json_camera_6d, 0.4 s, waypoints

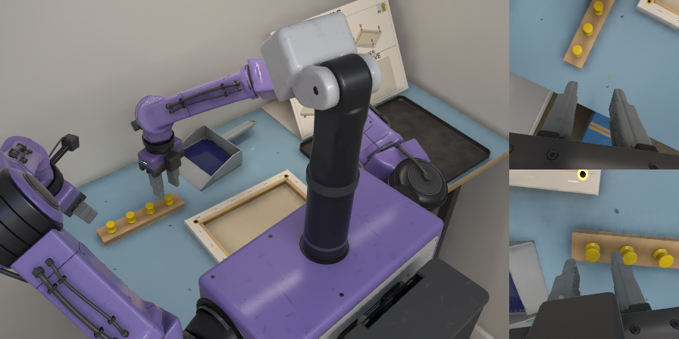R -206 38 1335, 1 74 68, -62 54 -58, 38. L -343 80 1137, 23 43 87, 79 45 -43, 38. Base. Camera 1005, -1 -74 -68
{"right": {"position": [-0.206, 0.038, 1.335], "rotation": [0.787, 0.412, -0.460, -0.617, 0.535, -0.576], "gripper": 0.038}, "left": {"position": [-0.343, 0.080, 1.137], "rotation": [0.574, -0.785, 0.234, 0.786, 0.448, -0.427], "gripper": 0.038}, "base": [0.000, 0.000, 0.000]}

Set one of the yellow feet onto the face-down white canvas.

{"right": {"position": [-0.207, 0.037, 1.337], "rotation": [0.783, 0.417, -0.462, -0.622, 0.530, -0.576], "gripper": 0.038}, "left": {"position": [-0.339, 0.138, 1.182], "rotation": [0.625, -0.537, 0.567, 0.780, 0.420, -0.463], "gripper": 0.038}, "base": [0.000, 0.000, 0.000]}
